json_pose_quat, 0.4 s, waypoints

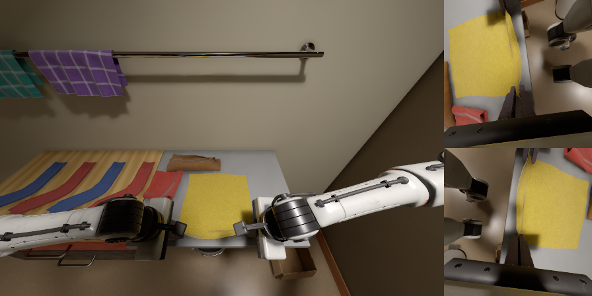R 328 -86 784, 23 17 -96, 97 1 24, 2. L 326 135 784, 23 -17 -96, -97 -1 -23, 12. Base. Head 0 42. Camera 154 0 1304, 74 0 -67, 0 -100 0
{"right": {"position": [0.328, -0.086, 0.784], "rotation": [0.024, 0.691, 0.708, 0.144], "gripper": 0.002}, "left": {"position": [0.326, 0.135, 0.784], "rotation": [0.024, -0.697, 0.702, -0.143], "gripper": 0.012}, "base": [0.000, 0.000, 0.000], "head": [0.002, 0.733]}

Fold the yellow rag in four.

{"right": {"position": [0.324, -0.086, 0.786], "rotation": [0.018, 0.690, 0.711, 0.138], "gripper": 0.029}, "left": {"position": [0.322, 0.135, 0.786], "rotation": [0.018, -0.698, 0.703, -0.138], "gripper": 0.029}, "head": [-0.009, 0.730]}
